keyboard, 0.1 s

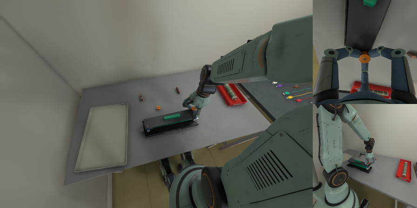R 209 511 304, -1 100 0, 2 0 100, 20, tips 0 -18 131, 16 9 132, -15 9 131. Base. Head -14 56. Camera 591, 0 83 56, 100 0 0

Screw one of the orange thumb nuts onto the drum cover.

> e12 x15
